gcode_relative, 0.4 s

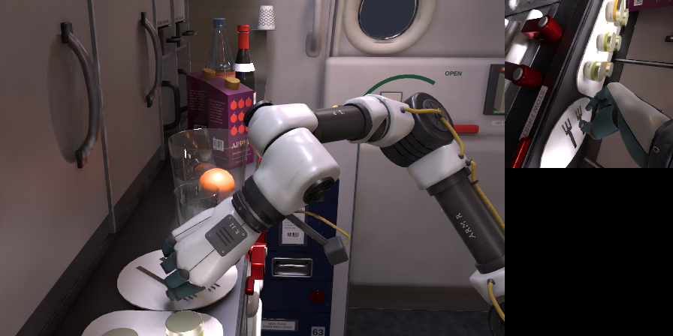R 466 -486 33, 2 -73 -68, 96 21 -19, 13, tips 16 27 125, 15 65 126, 7 44 69, -10 41 60, -22 40 54. Camera 783 -4 391, -64 -70 -33, -74 67 0

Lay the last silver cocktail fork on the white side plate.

G91 G1 X-0.4 Y0.0 Z2.2 A0.0 B0.0 C0.0 S11.5
M100 (thumb) -0.3 -2.7 0.1
M100 (index) 0.1 4.4 0.1
M100 (middle) 0.1 0.2 3.0
M100 (ring) 0.4 -2.0 4.8
M100 (little) 1.5 -1.4 3.8
